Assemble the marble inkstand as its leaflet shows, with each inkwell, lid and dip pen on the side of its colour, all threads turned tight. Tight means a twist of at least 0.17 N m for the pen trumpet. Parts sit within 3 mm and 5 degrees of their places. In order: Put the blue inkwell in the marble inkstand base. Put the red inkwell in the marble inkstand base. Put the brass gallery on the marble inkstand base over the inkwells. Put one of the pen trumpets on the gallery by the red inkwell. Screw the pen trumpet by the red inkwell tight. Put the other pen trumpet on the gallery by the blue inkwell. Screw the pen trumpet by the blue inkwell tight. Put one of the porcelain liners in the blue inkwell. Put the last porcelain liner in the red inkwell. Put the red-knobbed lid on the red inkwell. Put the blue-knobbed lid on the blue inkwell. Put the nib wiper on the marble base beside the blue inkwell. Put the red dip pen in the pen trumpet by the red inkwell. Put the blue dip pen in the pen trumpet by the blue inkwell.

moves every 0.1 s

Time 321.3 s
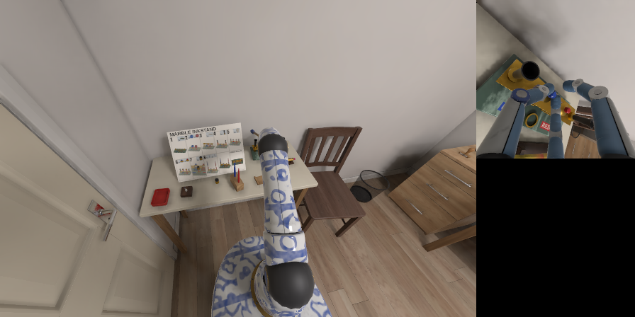C544 R545667458510565576590462521017t500489647i519511646m486508649e529583343

R501502500
R500500500
hold
hold
R500501500501500498500
R499503500502500495500
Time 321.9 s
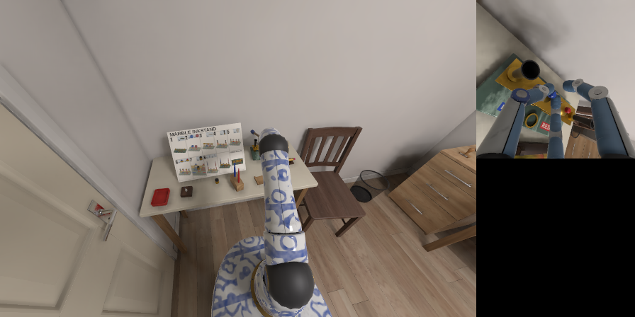C544 R545668459510564576590461521017t500489647i519511646m486508649e530583343

R499504499503500493500
R499505499503500492500
R500505499502500494500
R499507500
R499506500
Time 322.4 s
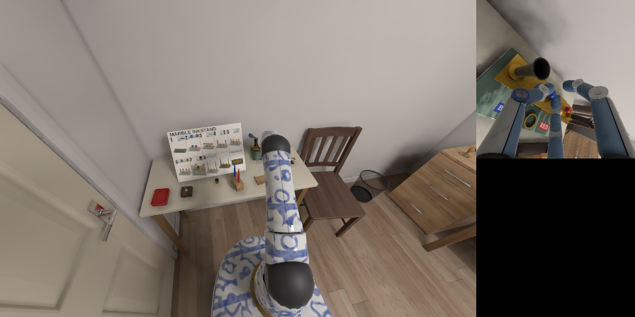C544 R545670458517560578585451519017t500489647i519511646m486508649e532584344

R500505500
hold
Rt500499499m505497497
Rm507495496
Rt500498499
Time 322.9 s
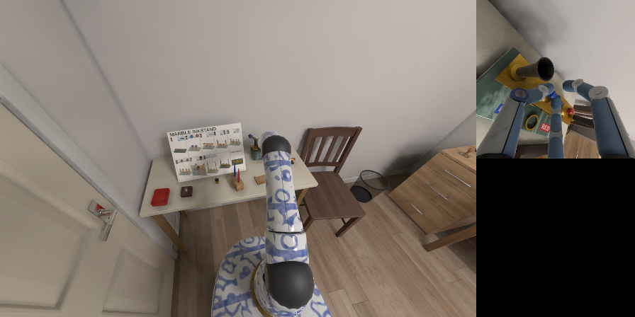C544 R545671458517560579585451519017t500488646i519511646m487509648e532585344

Rm507493496
Rt500501500m506493496
Rm504494497
Rt500501500m501498499
Rt500499500m499501500
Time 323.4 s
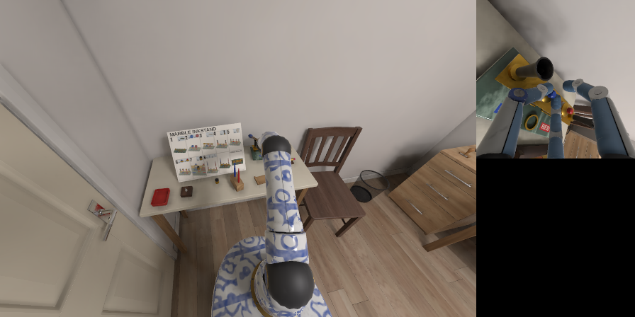C544 R545671458517560579585451519018t500487647i519511646m487508648e532585344

R500501500i501501500m499501500
Rt500497500i502501500m499501500
Rt500496500i503502500m498501500
Rt500490500i506503500m494503499
Rt500485501i508504501m490505499
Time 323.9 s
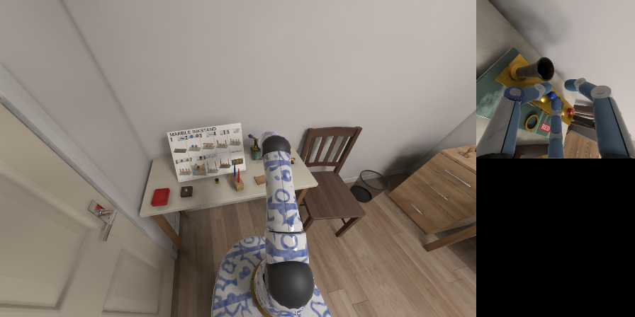C544 R544672458517560578585451519028t500481646i523513646m483511647e532585344

Rt500485501i505503500m492503499
Rt500494500i502501500
Rt500501500i498499500m499500500
R500498500t500503500i497498500
R500495499i497498500
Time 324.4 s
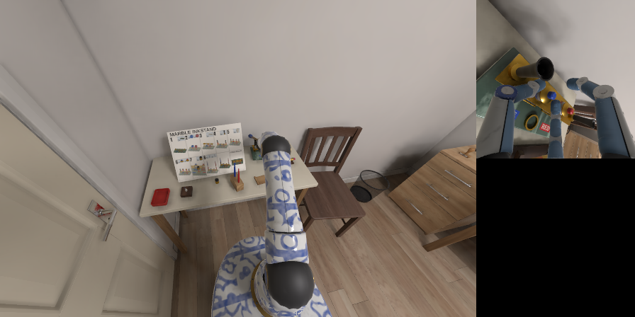C544 R545671458517560578585451519039t500473646i525514647m477513647e532585344

R497486494
R494478486500499500500
R486472474499498500500
R478470463497497501500
R469470457497495501500
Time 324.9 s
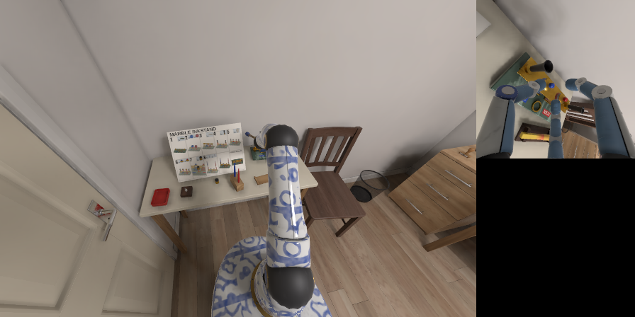C544 R539660448514561578584451522037t500474646i523513646m477513647e532570336

R463471456497494501500
R459473458496494501500
R455474459495493501500
R453476460495492501500
R453479461496492502500
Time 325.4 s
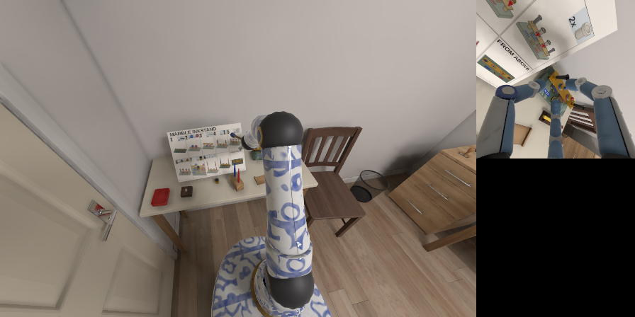C544 R514645424502566575581455537037t500474646i523513646m477513647e524551318

R451483462496492502500
R449487462496492502500e482483470
R447493463497491502500e486487475
R446500462497491502500e488491480
R447511465497491502500
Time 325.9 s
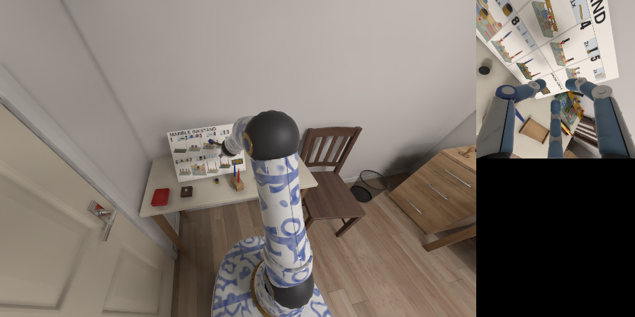C544 R486641404489569571575459552037t500474646i523513646m477513647e516543304

R450522468497491502500
R458535473498492502500
R464544478498493502500
R472552484499493502500
R481556489499493502500
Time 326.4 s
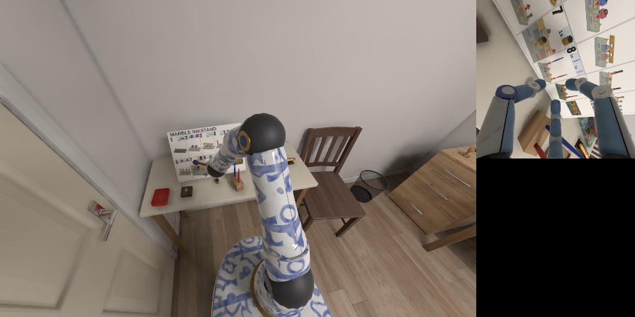C544 R468660392479571567569462561037t500474646i523513646m477513647e514550315

R489553494499494502500
R494547496499496502500
R498532498
R501518500500499501500
R501508500
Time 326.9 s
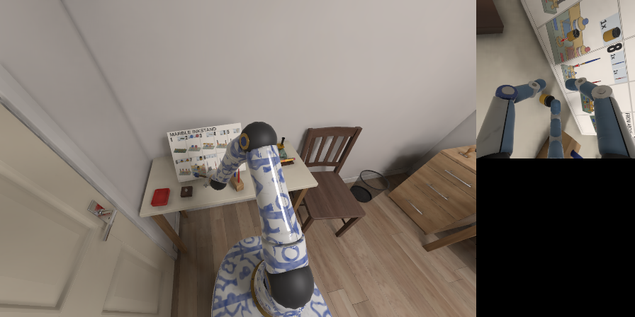C544 R464680390473571565566465566037t500474646i523513646m477513647e515564330

hold
hold
hold
hold
R506501503
R512503505
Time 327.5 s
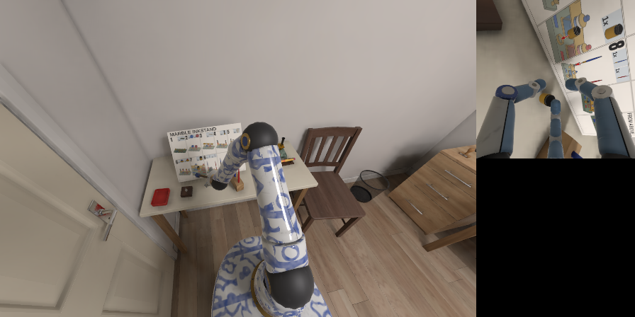C544 R466681391473571565566465566037t500474646i523513646m477513647e516565330

R515509506
R514514506
R509514504
R503509501
R500505500
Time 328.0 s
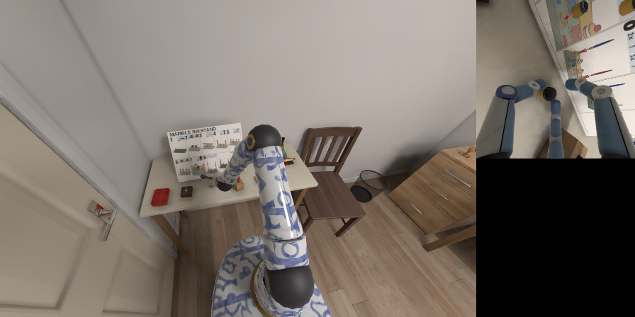C544 R470686393473571565566465566037t500474646i523513646m477513647e520569334

R500502500
hold
hold
Rt500506500m504498500
hold
Rt500506500m504497500
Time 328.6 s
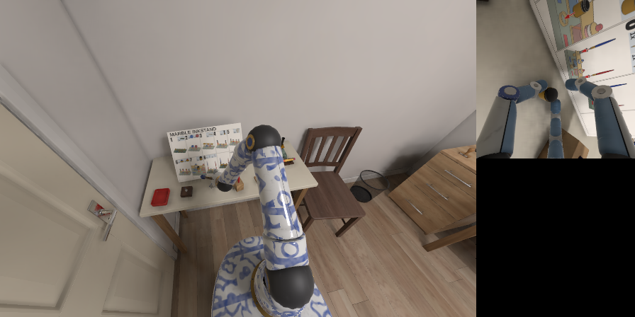C544 R470687393473571565566465566035t500476647i523513646m478513647e520570335

Rm504497500
Rt500503500m505497499
Rt500504500m505497499
Rt500506499m506496498
Rt500506498m506495498
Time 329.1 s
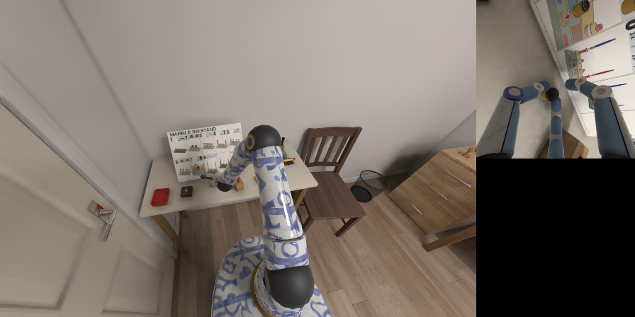C544 R470687393473571565566465566029t500480648i523513646m482512647e520570335

Rt500506497m506494497
Rm506492496
hold
hold
R500492500
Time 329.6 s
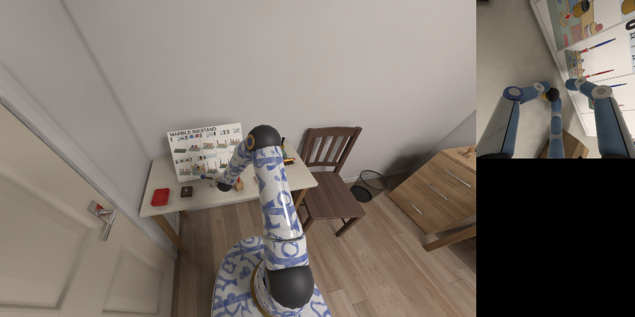C544 R470687393473571565566465566029t500481647i523513646m483511647e520570335

R500482500
R500465500
R500449500
R500439500
R501436500
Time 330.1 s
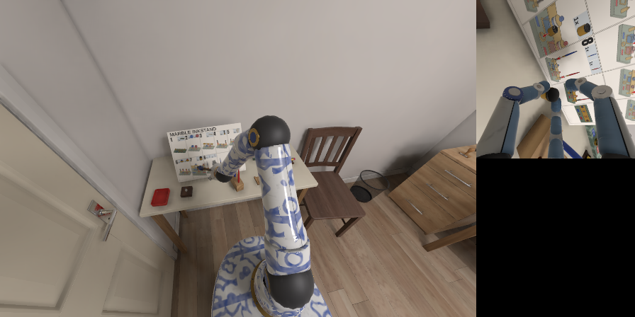C544 R470666393473571565566465566029t500481647i523513646m483511647e520554321

R505439503
R513445509499502500500
R527461518499505500500
R540479526499508500500
R550495532499509500500
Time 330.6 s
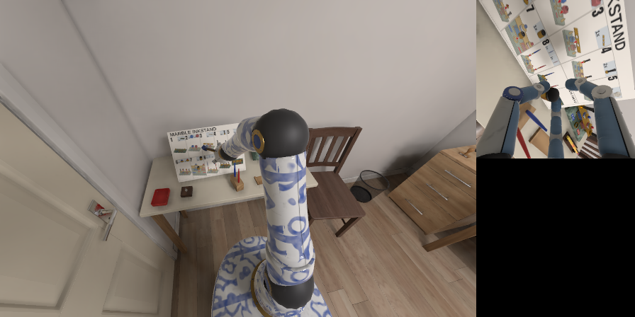C544 R478644398475571566569466563029t500481647i523513646m483511647e521542305

R554503534499509499500
R556508534499510499500
R556510534500510499500
R556512534500510499500
R555513534500510500500
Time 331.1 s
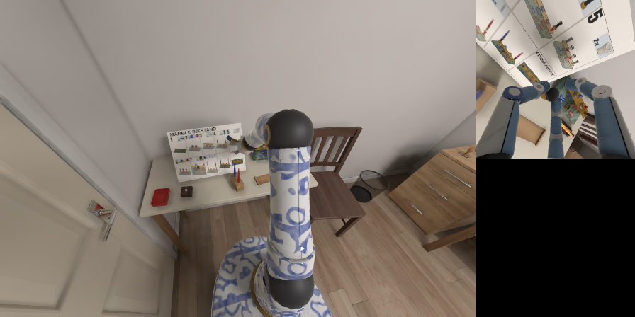C544 R507647416488573567579466551029t500481647i523513646m483511647e528548315

R551515532501510500500
R552518532501510499500
R552521533501510499500
R551524532502509500500
R548529530502509500500
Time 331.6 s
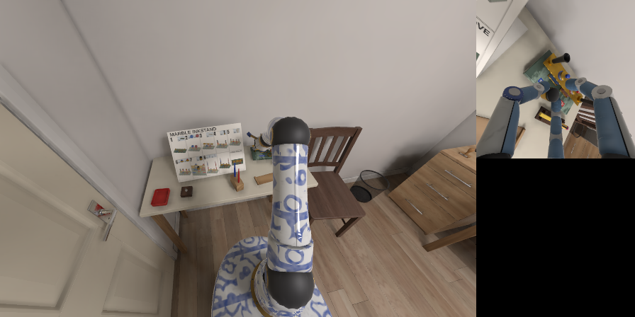C544 R539658436501573569587466535029t500481647i523513646m483511647e535561329

R544534527502509500500
R534538522502507499500
R524537516502504499500
R514528509
R505517504501501500500
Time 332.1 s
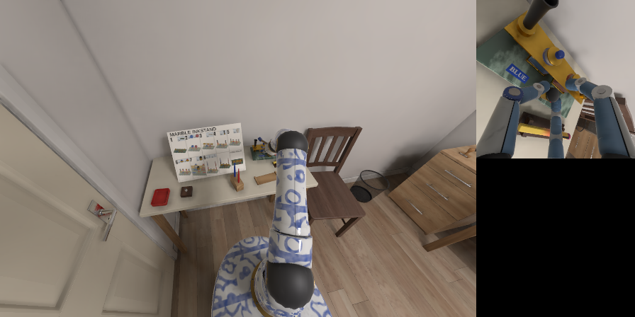C544 R555676446509571570590465525029t500481647i523513646m483511647e543579340

R500506501
R499502500
hold
hold
hold
R500501499500500501500
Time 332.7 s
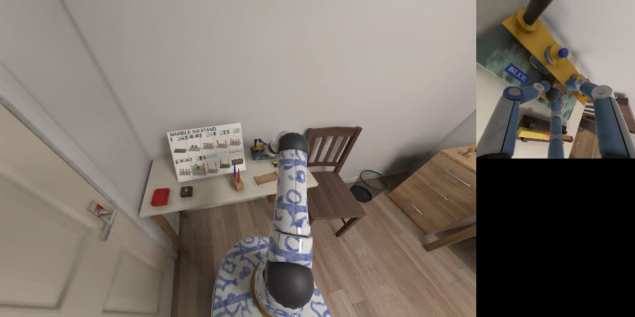C544 R555678446509571570590464524029t500481647i523513646m483511647e544580341

R500502500500500502500
R500503500500500503500
R499505500500500503500
R500506500500500502500
R500506500
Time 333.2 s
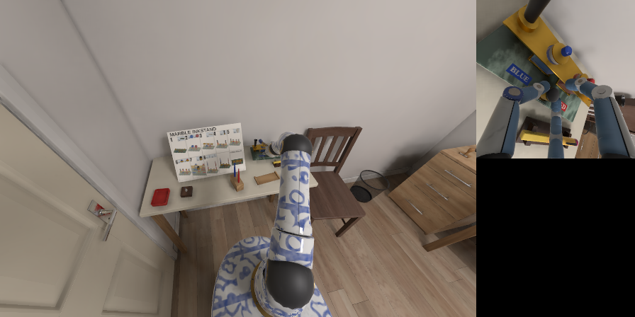C544 R555680446506571570592468524029t500481647i523513646m483511647e547582341

R500506500
R500505500
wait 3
Rt500499500m500499500
Rt500499500m500499500
Ri501501500m499500500
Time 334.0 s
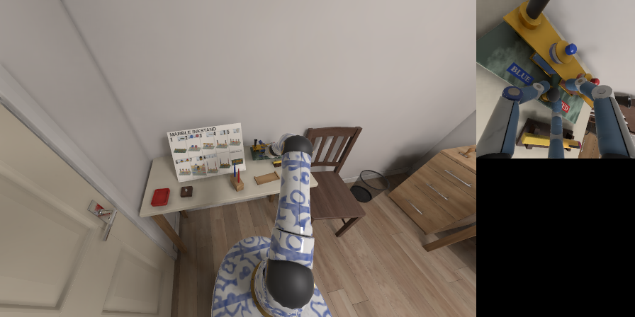C544 R555682446506571570592468524030t500480647i523513646m483512647e548583341

R500500500t500499500i502501500m498500500
Rt500498500i503502500m498501500
Ri501500500
Ri499499500m499500500
Rt500499500i497498500m499500500
R500499500t500498500i496498500m498500500
R500497500m498499500
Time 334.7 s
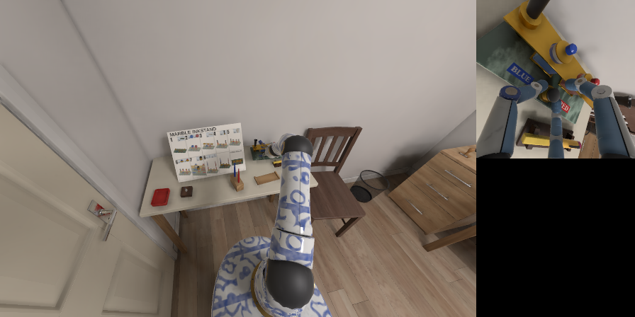C544 R555682446506571570592468524033t500477647i522513646m480513647e548583341

R500488500
R500474500
R498461495499499502500
R494454488498498504500
R489457477497497507500
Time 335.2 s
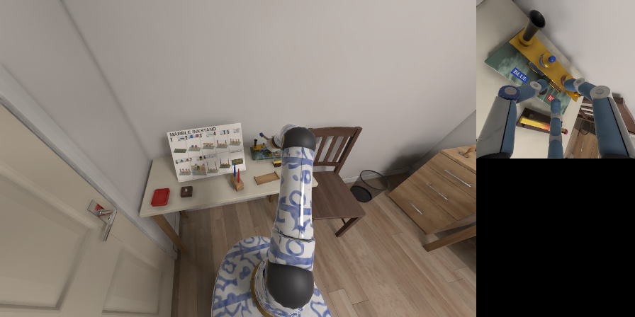C544 R553664443502572569592472527033t500476647i521512646m479512647e545572336

R481469462495496512500
R475481451494494515500
R471488444494493517500e533473464
R469494442494492518500
R469497442494492518500
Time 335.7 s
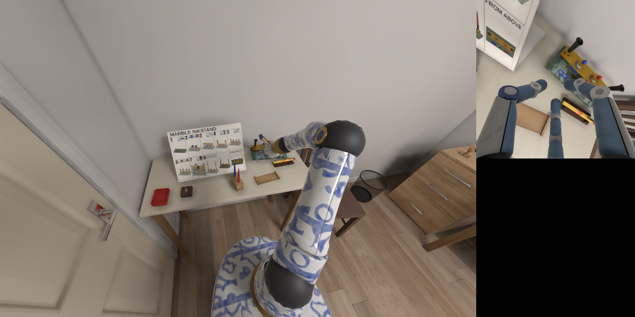C544 R538656416475575561593500538033t500476647i521512646m479512647e559556318

R470499444494492517500
R469501443494492517500
R469503443494492518500
R470505444495492518500
R472508448496493515500
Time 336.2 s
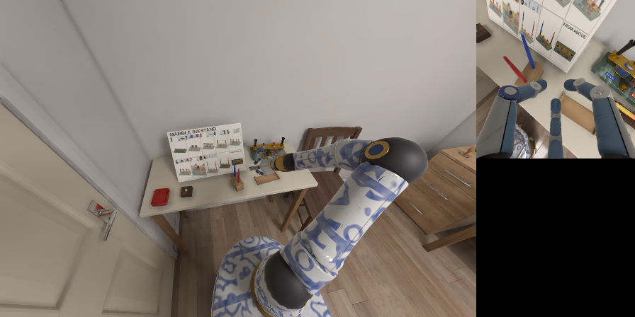C544 R522657386447568550583530547033t500476647i521512646m479512647e578556303

R474512453497495512500
R479512463497496508500
R488510479
R494507491
hold
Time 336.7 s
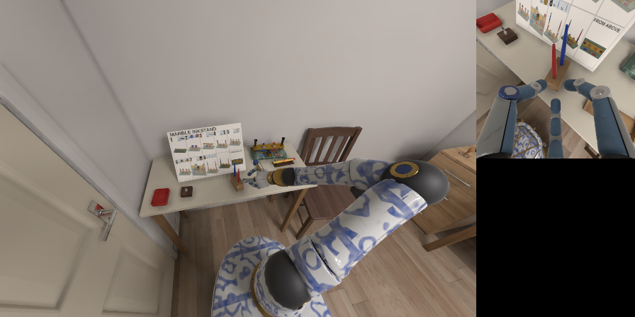C544 R515661373439565546578538550033t500476647i521512646m479512647e592567297

hold
hold
hold
hold
R496503502t500502499i499499500m503498499
R491506505t500506498i494497498m507496497
